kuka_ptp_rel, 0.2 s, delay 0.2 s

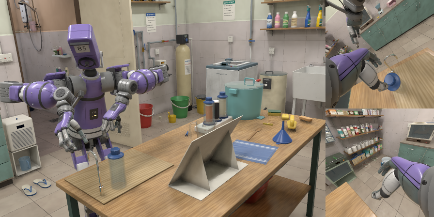R joints 132 53 -107 97 55 -64 120, 654 -262 320, 46 34 -82, 60 -80 0, 63, tips 15 8 124, 24 86 125, 6 86 125, -10 40 66. L joints 123 23 -96 90 102 -51 -4, 511 -70 275, 0 0 -100, -34 94 0, 62, tips 15 -8 124, 24 -85 125, 6 -85 125, -10 -40 66. Torso joints 457. Base. Camera 1702 -518 742, -82 50 -28, 53 85 -5

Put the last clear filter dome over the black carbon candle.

L: PTP_REL {A1 -1.15, A2 0.13, A3 -0.39, A4 0.01, A5 -0.94, A6 0.83, A7 -0.21}
L: GRIP(61.5)
